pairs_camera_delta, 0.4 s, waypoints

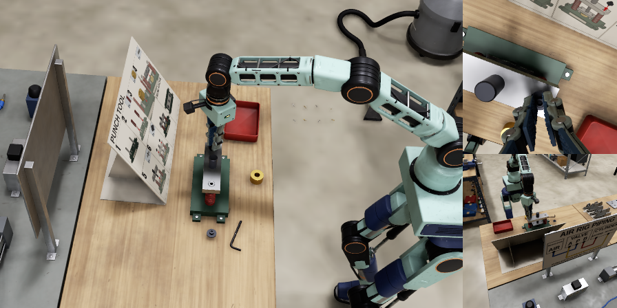R -50 -35 1791, -8 63 77, -58 -66 48, 11. Base. Camera 2410, 8 -63 -77

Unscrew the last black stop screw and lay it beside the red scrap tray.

rotation rx=+1.8 ry=-13.8 rz=-17.0 grip=-11
